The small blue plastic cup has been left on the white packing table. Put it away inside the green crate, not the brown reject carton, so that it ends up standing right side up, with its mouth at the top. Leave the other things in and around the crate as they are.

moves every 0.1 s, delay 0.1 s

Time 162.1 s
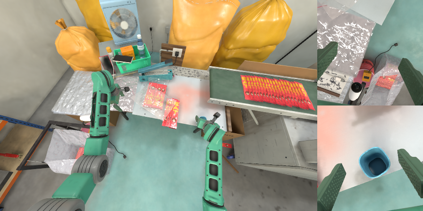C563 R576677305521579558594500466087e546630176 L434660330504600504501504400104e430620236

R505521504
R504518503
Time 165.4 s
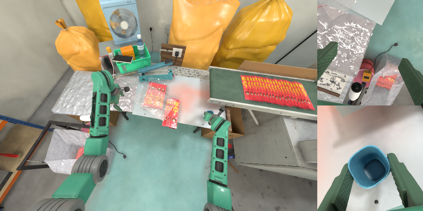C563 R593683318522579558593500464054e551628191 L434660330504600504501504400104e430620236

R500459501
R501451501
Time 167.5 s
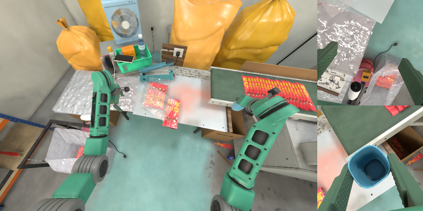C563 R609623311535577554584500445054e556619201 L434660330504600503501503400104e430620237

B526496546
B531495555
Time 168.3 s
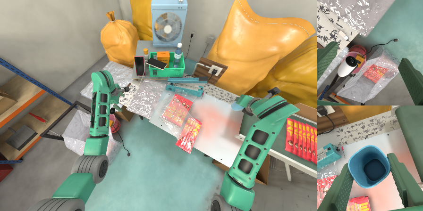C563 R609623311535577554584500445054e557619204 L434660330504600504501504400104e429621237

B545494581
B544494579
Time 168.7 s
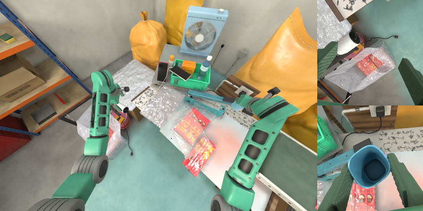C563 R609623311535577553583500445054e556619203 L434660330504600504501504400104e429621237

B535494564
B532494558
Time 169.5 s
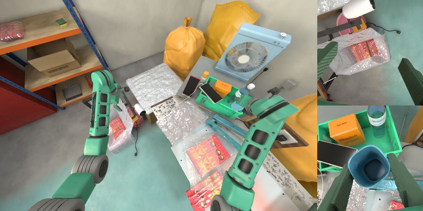C563 R609623311535577554583500445054e556619199 L434660330504600504501504400104e430621236

hold
hold
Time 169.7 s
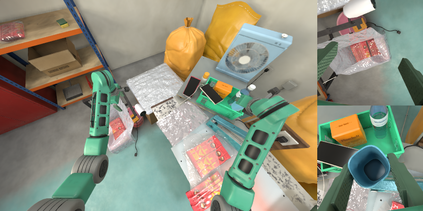C563 R609623311535577554584500445054e556619199 L434660330504600504501504400104e430620236

hold
hold
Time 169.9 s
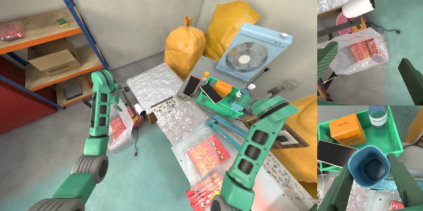C563 R609623311535577554584500445054e556619199 L434660330504600504501504400104e430621236

hold
hold
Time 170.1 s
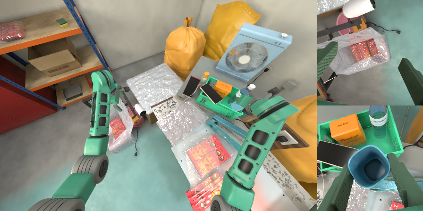C563 R609623311535577554584500445054e556619199 L434660330504600504501504400104e430620236

R508506509
R518513519499500501500
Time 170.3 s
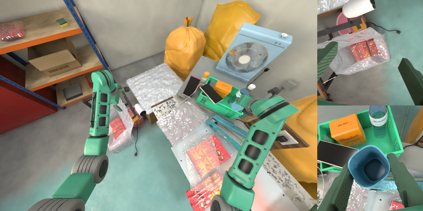C563 R610623312535577554584500445054e557618200 L434660330504600504501504400104e430620237

R527521529
R531524533499500501500
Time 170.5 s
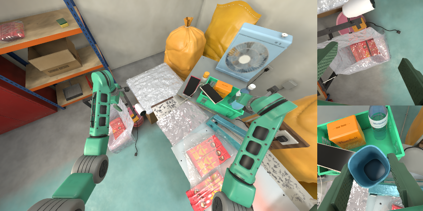C563 R616628319534578553584500445054e559617204 L434660330504600504501504400104e430621236

R531530533
R528533530499500500500
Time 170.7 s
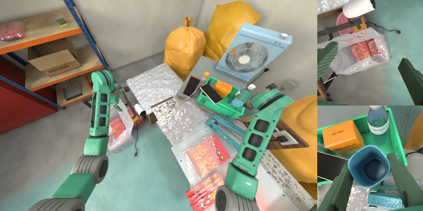C563 R621633324534578552583500445054e563614209 L434660330504600504501504400104e430621236

R521536523
R515537517500500500500
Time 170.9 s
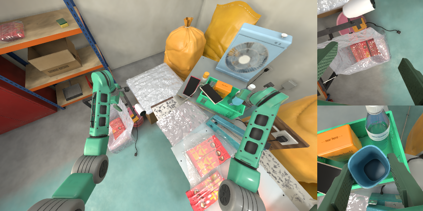C563 R626640329534579551584500445054e565612213 L434660330504600504501504400104e430621236

R509540511
R506541507
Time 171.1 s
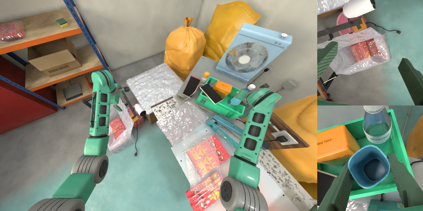C563 R628647331534579551584500445054e566612214 L434660330504600504501504400104e430621236

R504543505
R502542504
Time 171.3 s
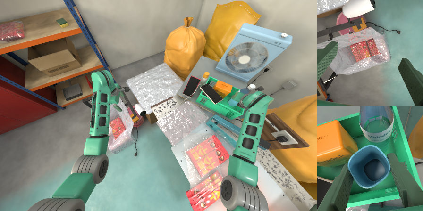C563 R629655332534579551583500445054e566613215 L434660330504600504501504400104e430621236

R502537503
R501531502
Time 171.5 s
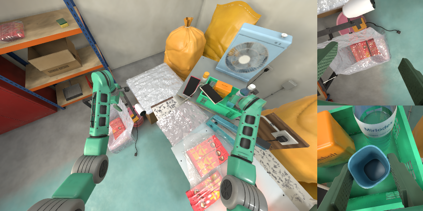C563 R629663333534579551583500445054e567613215 L434660330504600504501504400104e430620236

R501525501
R500521501
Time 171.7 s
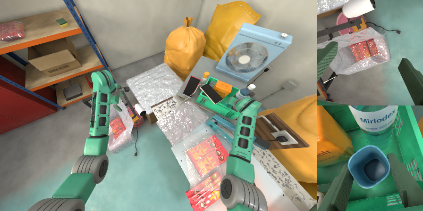C563 R629668333534579551583500445054e567613216 L434660330504600504501504400104e430620236

R500518500
R500515500
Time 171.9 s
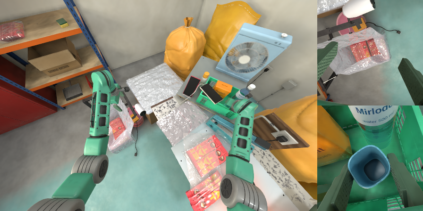C563 R629672333534579551583500445054e567613216 L434660330504600504501504400104e430621236

R500509500
hold
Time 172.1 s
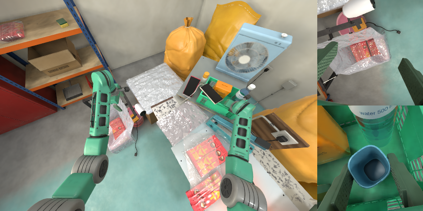C563 R630674333534579552583500445054e567613216 L434660330504600504501504400104e430620236

hold
hold
R500503499
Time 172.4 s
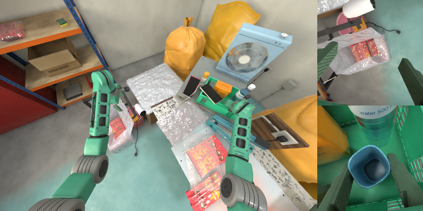C563 R629674333534579552583500445054e567614216 L434660330504600504501504400104e430620236

R500504500
hold
R499505499
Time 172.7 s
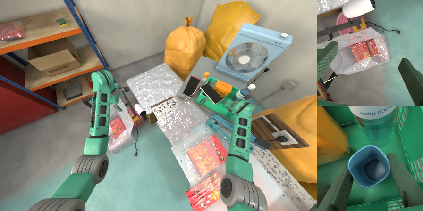C563 R630674334534578552583500445054e567613216 L434660330504600504501504400104e430621236

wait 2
R499505499499500501517
hold
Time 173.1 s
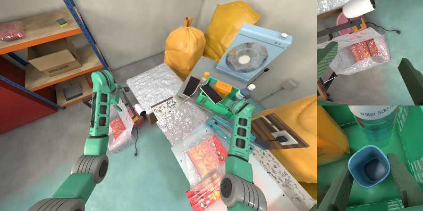C563 R630674334534578552583500445054e567613216 L434660330504600504501504400104e430621236

hold
hold
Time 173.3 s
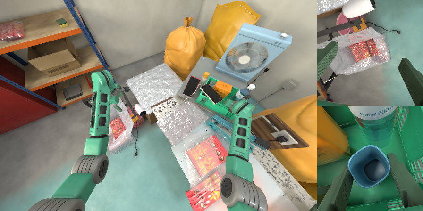C563 R630674334534579551583500445055e567613216 L434660330504600504501504400104e430621236

hold
hold
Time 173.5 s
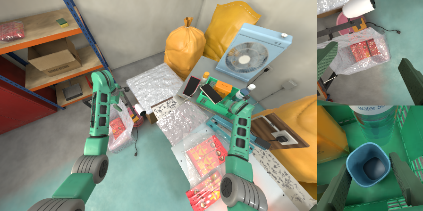C563 R629675333534579551583500445069e567613216 L434660330504600504501504400104e430620236

hold
hold
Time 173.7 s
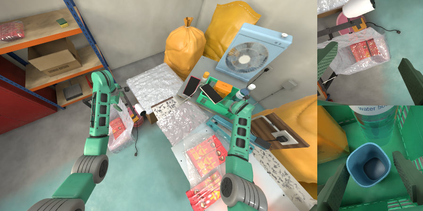C563 R629675333534579551583500445071e567613216 L434660330504600504501504400104e430620236

R499495499
R498485497
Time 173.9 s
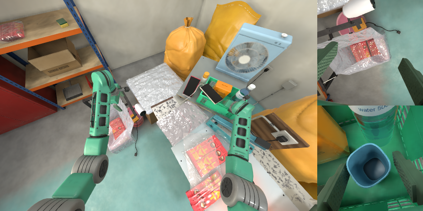C563 R629675333534579551583500445071e567613216 L434660330504600504501504400104e430620236

R498474496
R497467494
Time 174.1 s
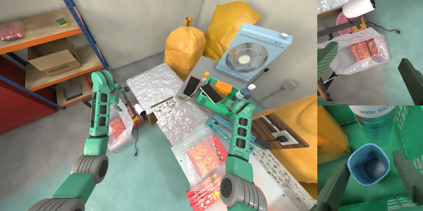C563 R629672333534579551583500445071e566614215 L434660330504600504501504400104e430620236

R496463493500500500533
R494462491
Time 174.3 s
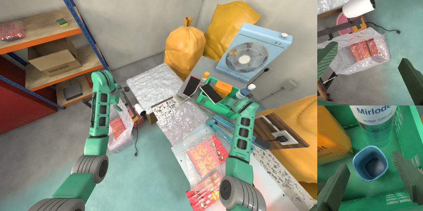C563 R628665331534579551584500445071e566615213 L434660330504600504501504400104e430620236

R491462487501500499500
R488462482502500499500
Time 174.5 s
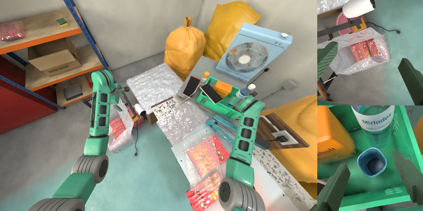C563 R627657330534579552584500445071e564616211 L434660330504600504501504400104e430620236

R485462476503500498500
R482461472503500498500
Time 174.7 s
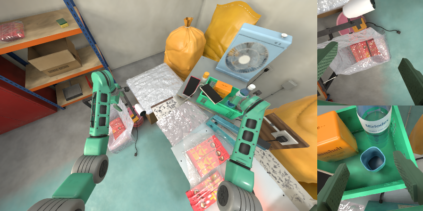C563 R624648325535577554584500445085e562618207 L434660330504600504501503400104e430620236

R482464471503500498500
R484469474503500498500
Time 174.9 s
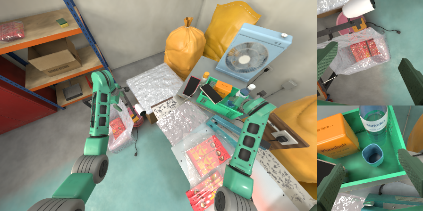C563 R621642320536575555584500445098e559620201 L434660330504600503501503400104e430620237

R488478481502500498500
R494488491501500499500
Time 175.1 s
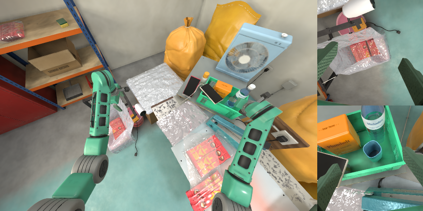C563 R618636315537574557584500445104e557621198 L434660330504600503501503400104e430620237

R498497498
hold
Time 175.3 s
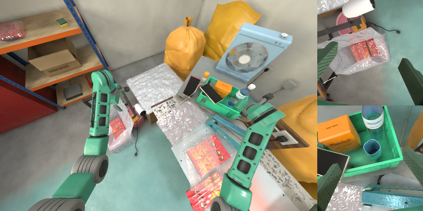C563 R617634314537573557584500445104e557621197 L434660330504600503501503400104e430620237

hold
hold
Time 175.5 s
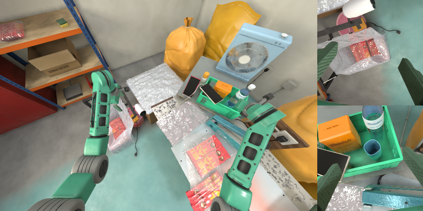C563 R617634314537573557584500445104e557621197 L434660330504600504501504400104e430620236

hold
hold
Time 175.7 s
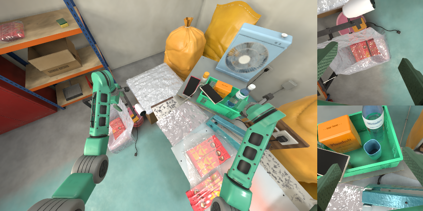C563 R617635314537573557584500445104e557621197 L434660330504600504501504400104e430620236

hold
hold
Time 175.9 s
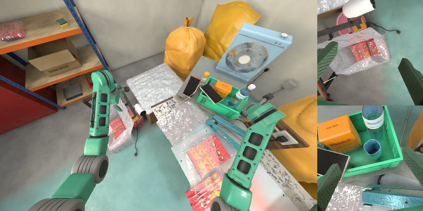C563 R617635314537573557584500445104e557621197 L434660330504600504501504400104e430621236

hold
hold
